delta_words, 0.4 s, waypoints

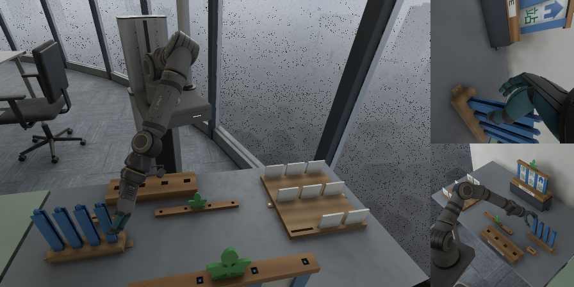R -253 511 374, -57 82 -9, 17 0 -99, 46, tips 13 10 105, 17 68 105, 3 68 105. Base. Camera 625, 1 57 82, 100 -2 0

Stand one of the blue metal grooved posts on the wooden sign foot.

R left 10 down 14 near 2 tipleft 1 close 12t500507500i500495500m500495500
